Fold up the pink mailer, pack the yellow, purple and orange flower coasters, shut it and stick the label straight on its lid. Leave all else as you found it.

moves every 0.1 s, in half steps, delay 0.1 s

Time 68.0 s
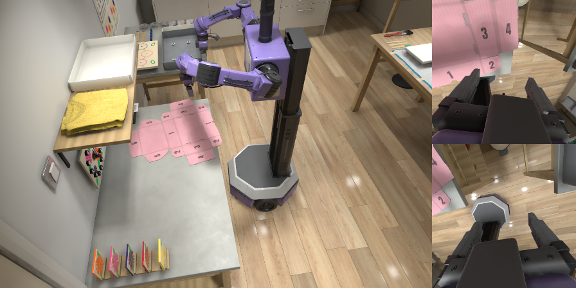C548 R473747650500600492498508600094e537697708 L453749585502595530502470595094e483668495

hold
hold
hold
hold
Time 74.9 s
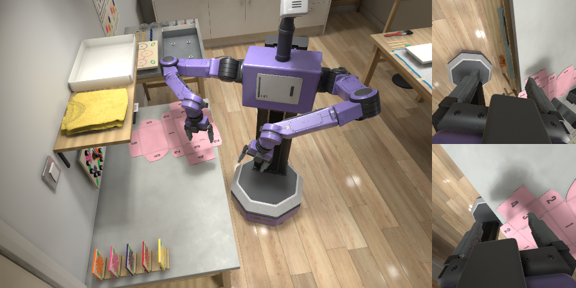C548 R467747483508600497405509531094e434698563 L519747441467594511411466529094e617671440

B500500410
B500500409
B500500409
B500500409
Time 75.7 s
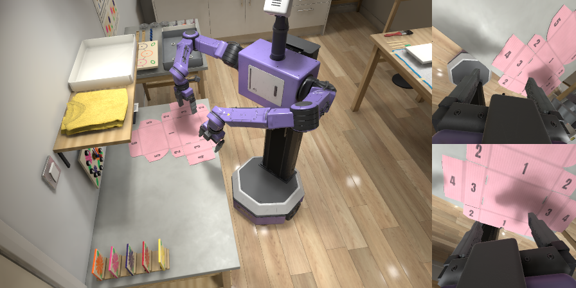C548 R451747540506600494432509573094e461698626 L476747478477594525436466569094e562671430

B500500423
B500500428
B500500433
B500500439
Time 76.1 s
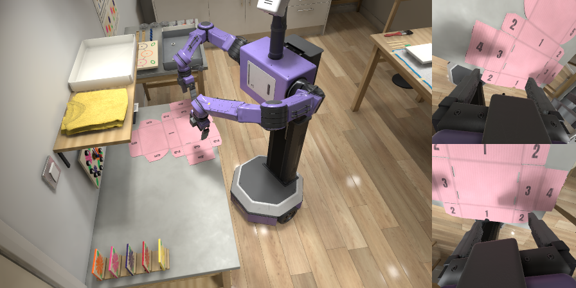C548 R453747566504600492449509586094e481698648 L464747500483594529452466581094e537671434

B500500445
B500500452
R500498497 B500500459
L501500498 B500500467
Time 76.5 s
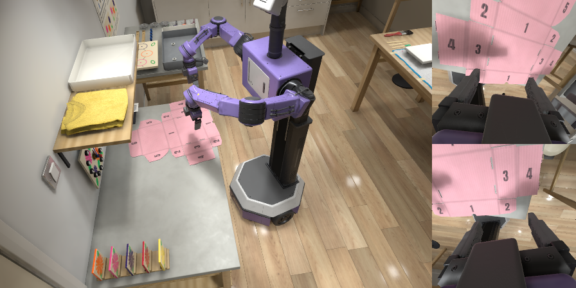C548 R458747584503600492464509593094e499698660 L458747517487594532466466588094e520671441

B500500475
R500500497 B500500482
R499500497 L501500496 B500500490
hold
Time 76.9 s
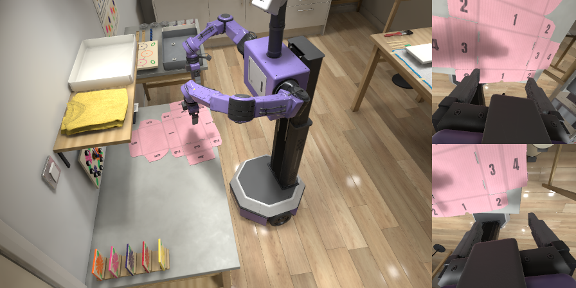C548 R461747592502600492471509595094e508698665 L457747526490594533473466590094e512671445

hold
hold
hold
hold
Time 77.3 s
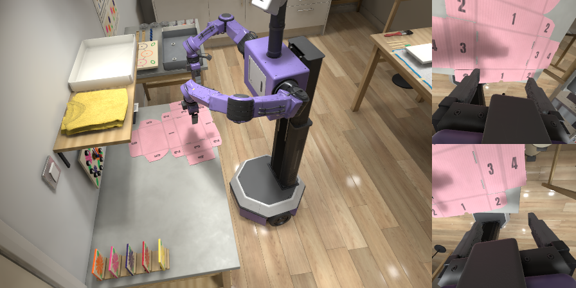C548 R461747592502600492472508596094e508697666 L457747526490594533473466590094e512671445

E498499
E481495
E453487
E422479
E404475
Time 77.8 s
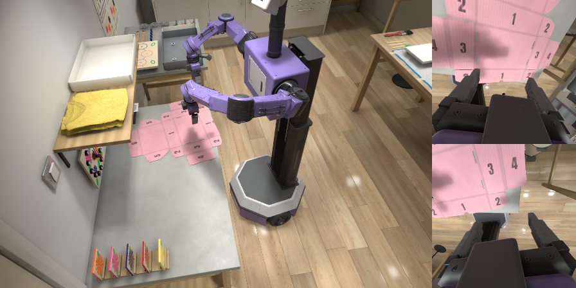C548 R461747592502600492472508596094e508697666 L457747526490594533473466590094e512671445

E408476
E434483
hold
hold
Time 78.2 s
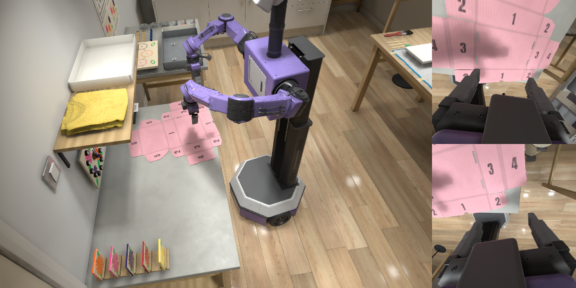C548 R461747593502600492472509596094e508697666 L457747526490594533473466590094e512671445

hold
hold
hold
hold
R501550492500500500460 L493538509504500500460
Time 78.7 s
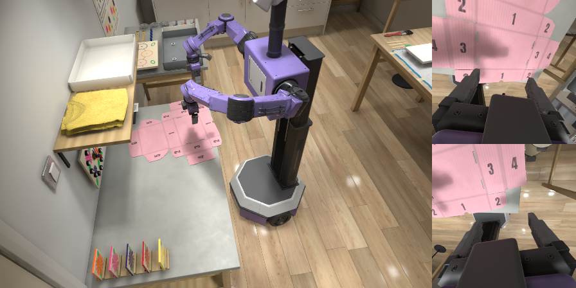C548 R461747592502600492472509596094e508697666 L457747526490594533473466590094e512671445

R502600486500500500460 L486576517508500503460
R502644482500500500469 L481612524510500503460e468568514
R500652480 L477624528512500503460e466580518
R500640482 L477626528514500504463e467586520
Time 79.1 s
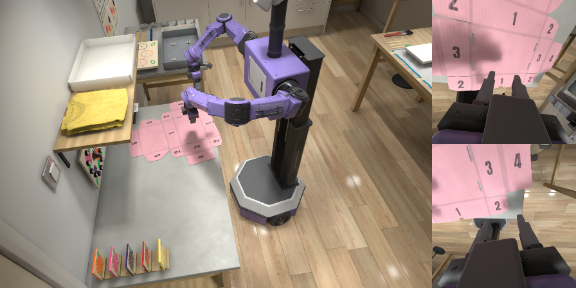C548 R461762591503600492472508596052e506697665 L454758529489593536474462589023e509676446

R502614484 L481618526512500503500e473582521
R501574490 L488584519e482562516
R501538494 L495546511e491536509
L498516504502498502500e498512502
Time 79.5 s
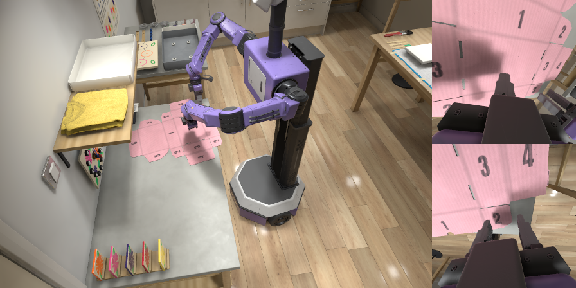C548 R461779588503600492472508596052e499694661 L451776532488590541474457586000e504689450

Le500500500
R502500500500498500500
L500500500
hold
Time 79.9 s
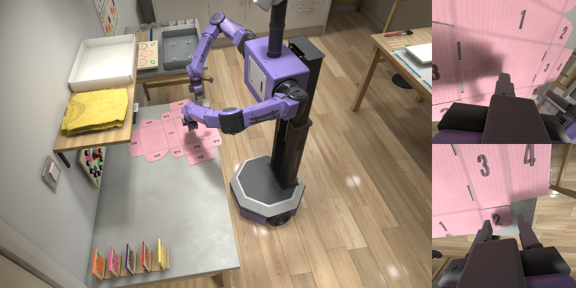C548 R462780588502600492471509595052e498694660 L451777533487590542474456586000e504690450

hold
R500520498 L502526500
R500538496 L502552500
R502542496 L502566498
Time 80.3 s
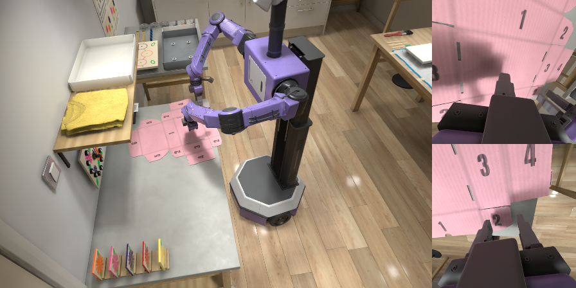C548 R462782588502600492471508595052e498693660 L451778533487590542474456586000e504690450

R501532494 L500558500
R503516488 L500536498
R506506485
R506502483 L502518500
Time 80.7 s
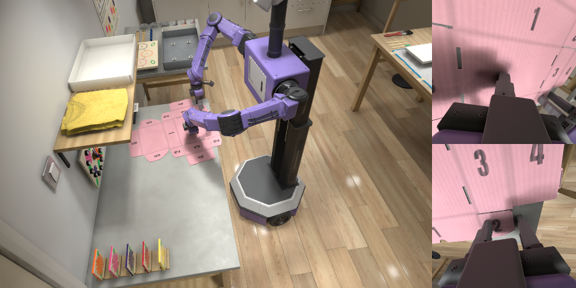C548 R462786587502600492471508595052e494693658 L451785533487590542474456586000e503695452

hold
R501496490
R499490494
R501482492
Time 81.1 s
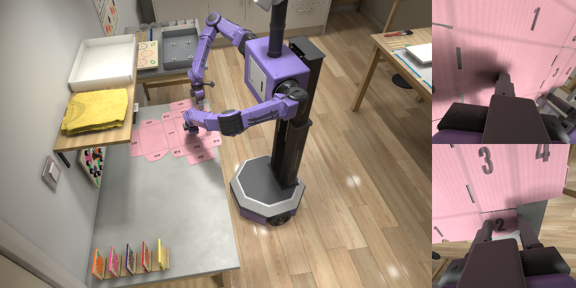C548 R463786586502600493471508595053e492692656 L451785533486590542474456586000e503695452

R501472490
R502462486
R502454480
R505450470
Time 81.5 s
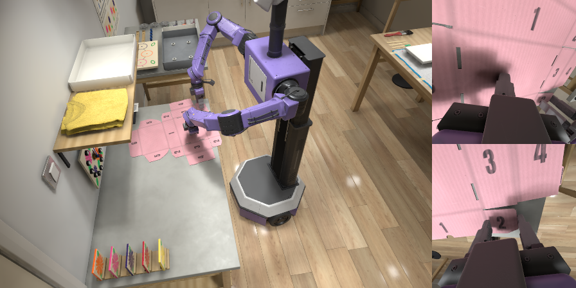C548 R463782585502600493471507595053e493691657 L451785533487590542474456586000e503695452

R508448461
R512450449
R515454437e469474470
R518466430
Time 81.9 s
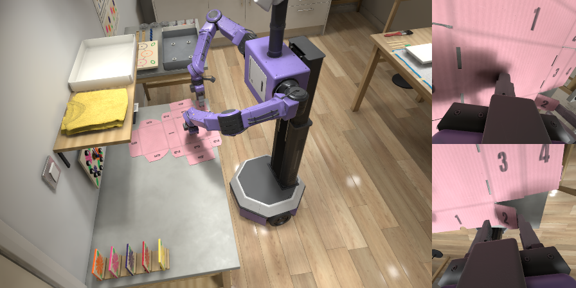C548 R465773579502600493471507596053e492688656 L451785533486590542474456586000e503695452

R521478424
R521492422
R521506424
R519522426
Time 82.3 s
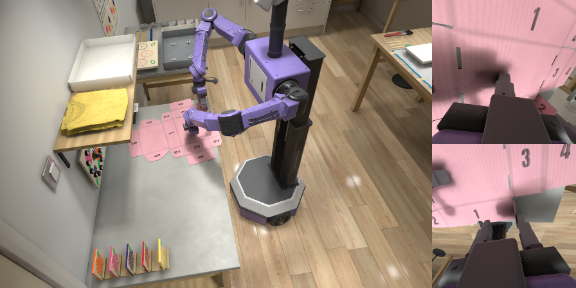C548 R468769568502600493471507595052e485682648 L451785533486590542474456586000e503695452

R518536432e446496427
R515552439e449510432
R512562449e455522438
R508570463
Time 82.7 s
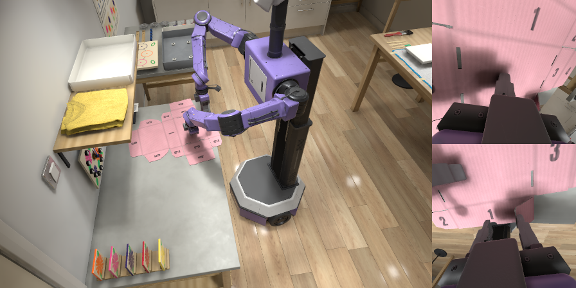C548 R471774557502600493471507595052e476680636 L451785533486590542474456586000e503695452

R505562474
R501528488
R498482500
R492428521e533472548
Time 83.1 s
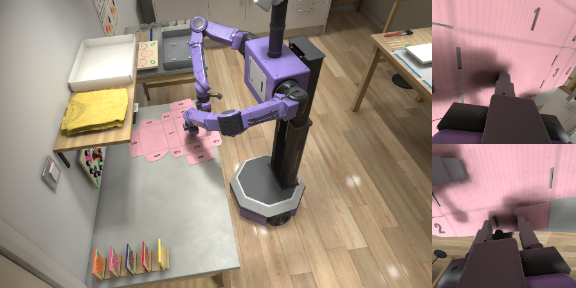C548 R472782553502600492471508595052e470683628 L451785533487590542474456586000e503695452

R479396542e554466577
R445408558e559480583
R410440566e550500572
R385476573
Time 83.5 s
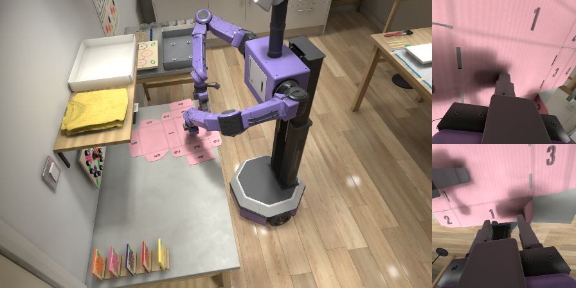C548 R468768559502600492471509595052e477679638 L451785533486590542474456586000e503695452

R374498582
R383514593
R392526604
R403536612e526536535
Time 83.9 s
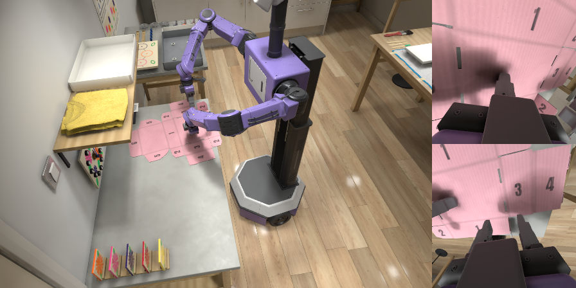C548 R449767572503600492471509595052e482682646 L451785533487590542474456586000e503695452

R408546614
R422560616
R437568610
R461556580
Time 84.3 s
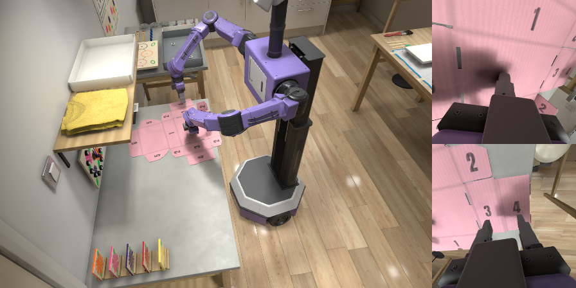C548 R435775590503600491471509595052e486687651 L451785533487590542474456586000e503695452

hold
R490512515
hold
hold
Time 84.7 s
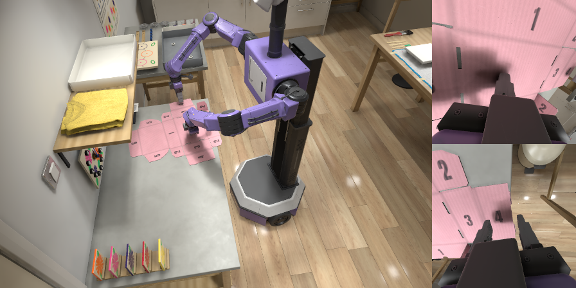C548 R432780598502600492471509595052e488690653 L451785533487590542474456586000e503695452

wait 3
R496504500
hold
hold
R496502500
hold
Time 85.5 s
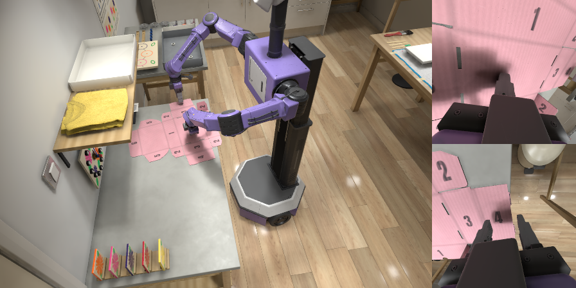C548 R432780598502600492471508595052e487690652 L451785533487590542474456586000e503695452

hold
R498522498
R498540498
R498546496
R499534494
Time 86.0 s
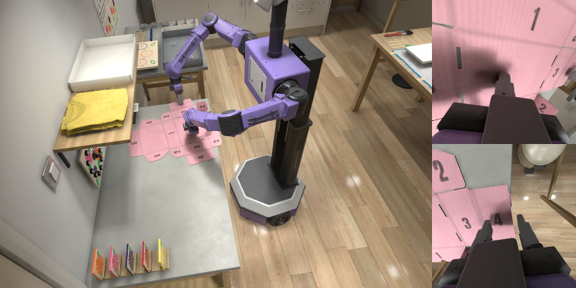C548 R432784598502600492471508595052e486690652 L451785533486590542474456586000e503695452

R501518488
R504508484
R504502484
R501500488
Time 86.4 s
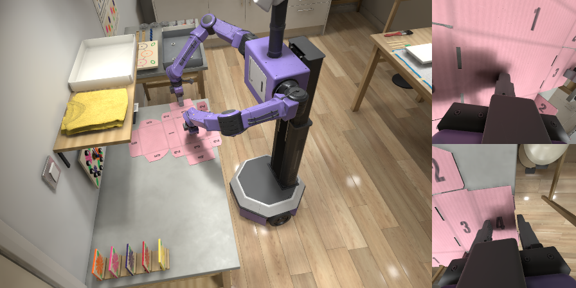C548 R432787596502600492471508595052e484691650 L451785533487590542474456586000e503695452

R499498492
R499494492e502502502
R499486490e504502504
R499480488
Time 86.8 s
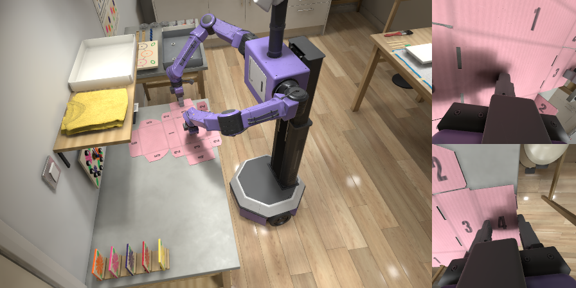C548 R432786596502600493471508595053e484690650 L451785533487590542474456586000e503695452

R502470484
R502460478
R506450468
R509446459
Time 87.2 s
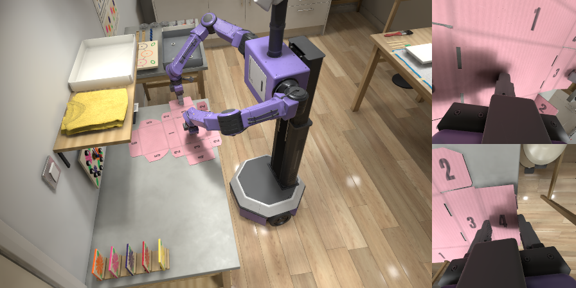C548 R433781595502600493471507596054e485690650 L451785533487590542474456586000e503694452

R514448447
R517456438
R518470430
R514478431e479484473
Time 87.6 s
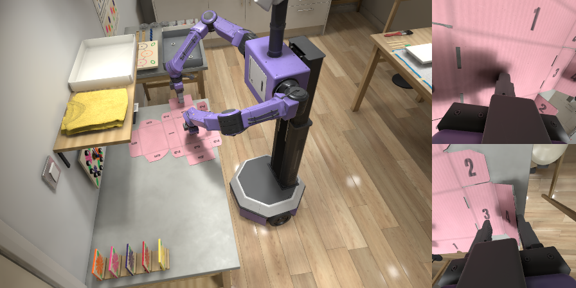C548 R435773587502600493471507595053e485686650 L451785533486590542474456586000e503694452

R490474450e479488473
R459470473
R428482482
R410502478
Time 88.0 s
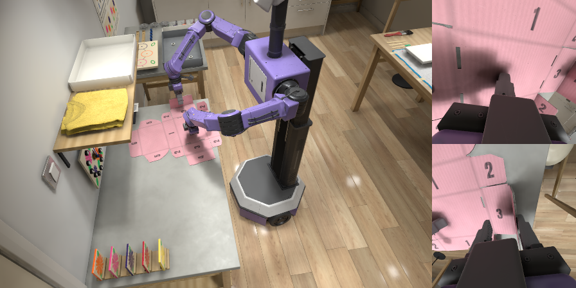C548 R433768580502600492471508595052e481683645 L451785533486590542474456586000e503695452

R403524471
R403540465e446524423
R419562471
R436576477
